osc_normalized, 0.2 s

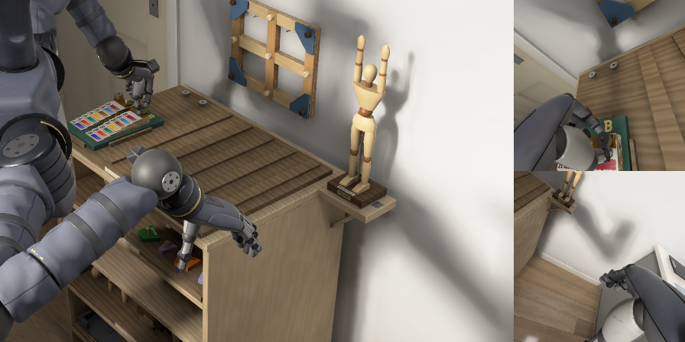R 341 -360 257, 0 0 -100, 94 34 0, 96, tips 15 -12 123, 21 106 124, 4 106 125, -13 107 122, -28 104 102. L 323 517 76, 0 0 -100, -60 -80 0, 9, tips 15 -29 125, 15 -63 126, 7 -43 74, -10 -41 66, -21 -39 59. Base. Camera 126 -1453 1109, 21 82 -53, 97 -23 4

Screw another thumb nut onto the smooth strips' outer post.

[0.000, 0.000, 0.000, 0.000, 0.000, 0.000, -1.00, 0.000, 0.000, 0.000, 0.000, 0.000, 0.000, 0.000, 0.000, 0.000, 0.000, 0.000, 0.000, 0.000, 0.000, 0.000, 0.000, 0.000, 0.000, 0.001, -0.001, -0.012, 1.00, 0.012, -0.090, -0.035, 0.017, 0.089, -0.035, 0.000, 0.000, -0.017, 0.000, 0.001, -0.017, 0.001, 0.000, -0.018, 0.000, 0.000, 0.000]
